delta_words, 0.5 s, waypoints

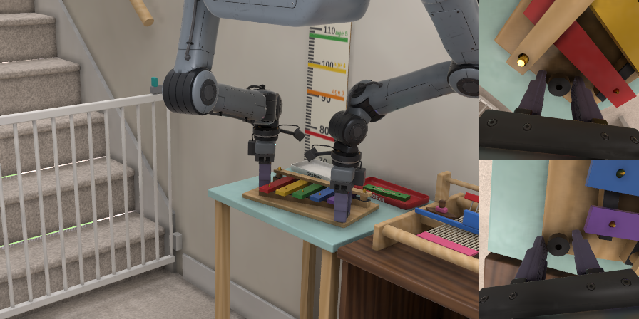R 249 594 1478, -1 100 0, 34 0 94, 38. L 74 594 1689, 0 100 0, -9 0 -100, 38. Base. Camera 622, 0 30 95, 100 -1 0

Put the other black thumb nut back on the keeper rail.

R right 0 close 38 L right 0 close 35 B500500500
